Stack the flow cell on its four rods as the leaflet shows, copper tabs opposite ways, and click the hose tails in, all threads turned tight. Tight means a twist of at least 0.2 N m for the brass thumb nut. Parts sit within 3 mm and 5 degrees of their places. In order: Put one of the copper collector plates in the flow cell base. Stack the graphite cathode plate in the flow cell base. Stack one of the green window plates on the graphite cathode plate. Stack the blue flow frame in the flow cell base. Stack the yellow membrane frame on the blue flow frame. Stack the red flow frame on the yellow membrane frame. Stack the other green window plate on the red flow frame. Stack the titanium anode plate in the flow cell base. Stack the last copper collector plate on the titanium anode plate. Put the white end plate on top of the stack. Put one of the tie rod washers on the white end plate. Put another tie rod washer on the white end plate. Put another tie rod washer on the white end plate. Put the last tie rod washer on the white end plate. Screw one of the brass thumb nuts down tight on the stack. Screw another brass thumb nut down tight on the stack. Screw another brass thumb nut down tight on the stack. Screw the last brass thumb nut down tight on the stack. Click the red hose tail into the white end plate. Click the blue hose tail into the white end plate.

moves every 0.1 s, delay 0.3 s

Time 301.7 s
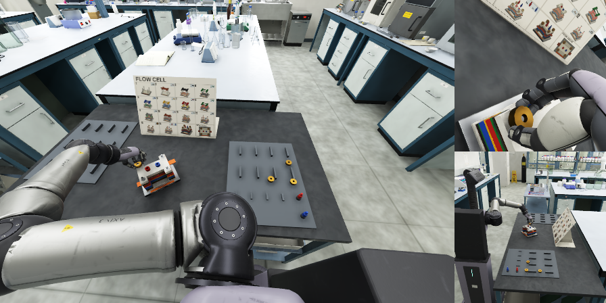C549 R411627339500600500558500581018t511524604i521553605m506556605r491536547e432561254 E414549

R502499498500509500500
R502499498500508500500
R502499498500508500500
R502499498500508500500
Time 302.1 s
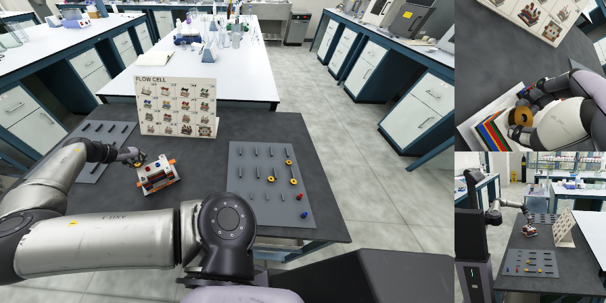C549 R411627339500600500571500570018t512524604i521553605m505555605r491536547e431563257 E414549

R502499498500508500500
R502499498500508500500
R502499498499508500500
R502499498499508500500
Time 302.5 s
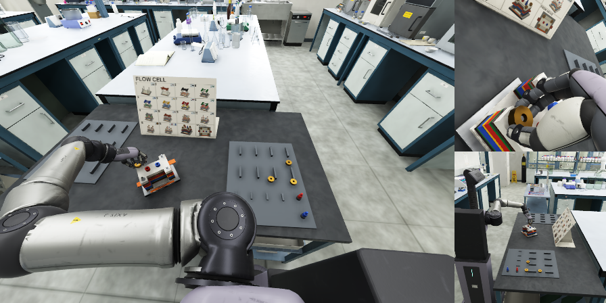C549 R411627338500600500577500563018t513524604i521554605m504555605r491536547e431564258 E414549

R502499498499511500500
R502499498500516500500
R502499498500520500500
R502499498500523501500
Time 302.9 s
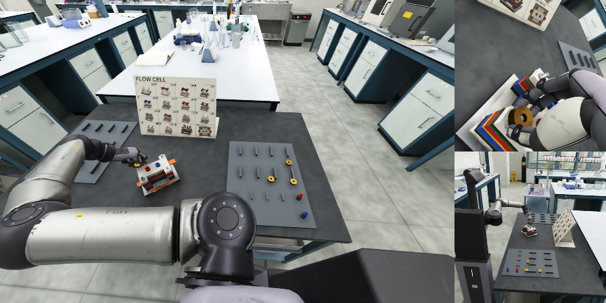C549 R411627338500600500583500556018t513524604i521554605m504555605r491536547e430565261 E414549

R502499498500522501500
R502499498500517501500
R502499498499512500500
R501499498499510500500
